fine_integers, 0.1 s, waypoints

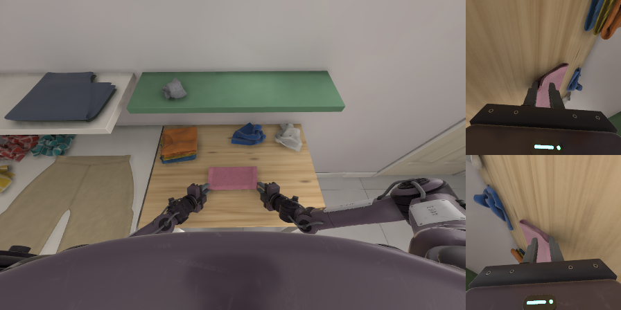R 422 -130 30, 69 37 -62, -67 -1 -74, 22. L 416 123 31, 69 -37 -62, 67 0 74, 22. Base. Head 0 58. Camera 123 0 801, 53 0 -85, 0 -100 0
42181,-12963,3047,-17440,14621,-4088,2229,41550,12262,3127,17368,14673,4071,2200,0,0,0,-14,10130

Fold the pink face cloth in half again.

40760,-13470,3588,-17448,14611,-4074,3029,40128,12857,3568,17339,14602,4051,2200,0,29,-2,-51,10130
